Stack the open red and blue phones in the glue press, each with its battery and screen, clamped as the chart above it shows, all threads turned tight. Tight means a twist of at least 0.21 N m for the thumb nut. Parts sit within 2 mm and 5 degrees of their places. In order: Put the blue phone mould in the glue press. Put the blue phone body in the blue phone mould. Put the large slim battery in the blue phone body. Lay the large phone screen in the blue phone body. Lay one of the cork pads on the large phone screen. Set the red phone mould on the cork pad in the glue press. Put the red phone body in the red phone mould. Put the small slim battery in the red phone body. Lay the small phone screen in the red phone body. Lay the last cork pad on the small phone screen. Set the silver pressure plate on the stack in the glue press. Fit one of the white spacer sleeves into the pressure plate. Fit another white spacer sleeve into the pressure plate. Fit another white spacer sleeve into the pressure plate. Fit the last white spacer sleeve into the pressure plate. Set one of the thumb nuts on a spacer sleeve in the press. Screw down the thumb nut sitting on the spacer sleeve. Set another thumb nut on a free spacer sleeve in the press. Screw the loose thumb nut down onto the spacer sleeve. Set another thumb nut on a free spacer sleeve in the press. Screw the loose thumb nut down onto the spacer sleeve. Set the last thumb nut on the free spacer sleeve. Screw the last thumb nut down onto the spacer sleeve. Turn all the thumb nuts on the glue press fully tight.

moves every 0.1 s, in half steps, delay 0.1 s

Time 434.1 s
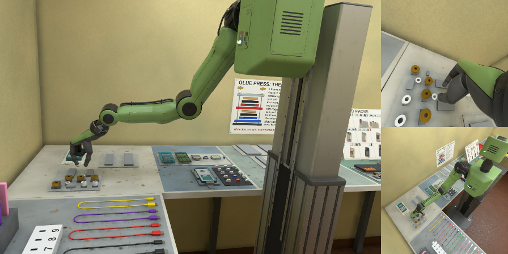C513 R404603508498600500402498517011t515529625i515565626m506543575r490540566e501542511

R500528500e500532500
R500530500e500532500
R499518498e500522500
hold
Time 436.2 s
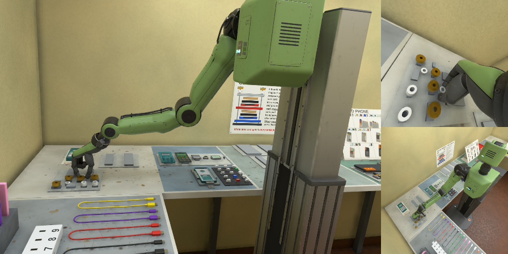C513 R405615508498600500401498516011t515528625i515565626m506543575r490540566e501548511

Rt500506500i501493500
Rt500507500
Rt500505498i500495498m500500499
Rt501507498i501494498m500500497r500500497
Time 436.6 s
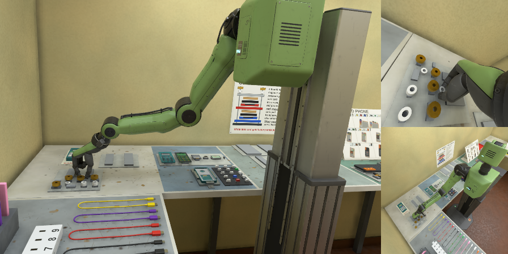C513 R405615508498600500401498516006t515532625i516560626m506543574r490540566e501548511

Rt501505498i501495498
Rt500505499m500500497r500500497
Rm500500497r500501498
Rm500500497r500501498
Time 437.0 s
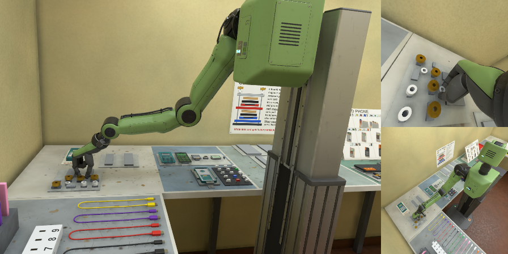C513 R405615508498600500401498516005t515532625i516560625m506544571r490540562e501548511

hold
hold
R500474500500502500500
R502448499500504500500
R509438500
